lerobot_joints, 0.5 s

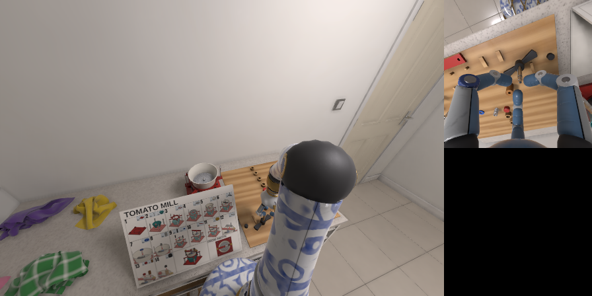R joints 37 11 2 129 0 40 -75, 336 -189 986, 0 1 -100, 76 65 0, 23, tips 0 -19 133, 16 9 132, -17 10 133. Torso joints 579. Base. Camera 24 125 1621, 78 -24 -57, -30 -96 0
{"j1.pos": 36.6, "j2.pos": 10.9, "j3.pos": 2.2, "j4.pos": 129.3, "j5.pos": -0.1, "j6.pos": 39.9, "j7.pos": -74.8, "grip.pos": 16, "thumb_x.pos": 0.0, "thumb_y.pos": -19.4, "thumb_z.pos": 132.5, "index_x.pos": 16.4, "index_y.pos": 9.3, "index_z.pos": 132.2, "middle_x.pos": -17.2, "middle_y.pos": 9.6, "middle_z.pos": 132.7, "t1.pos": 578.9, "forward.pos": 0.0, "left.pos": 0.0, "turn_left.pos": 0.0}

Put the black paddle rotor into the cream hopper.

{"j1.pos": 35.6, "j2.pos": 17.5, "j3.pos": 2.1, "j4.pos": 130.6, "j5.pos": -0.6, "j6.pos": 32.0, "j7.pos": -72.5, "grip.pos": 16, "thumb_x.pos": 0.0, "thumb_y.pos": -19.1, "thumb_z.pos": 132.6, "index_x.pos": 15.8, "index_y.pos": 8.7, "index_z.pos": 131.6, "middle_x.pos": -17.4, "middle_y.pos": 10.0, "middle_z.pos": 132.3, "t1.pos": 578.9, "forward.pos": 0.0, "left.pos": 0.0, "turn_left.pos": 0.0}
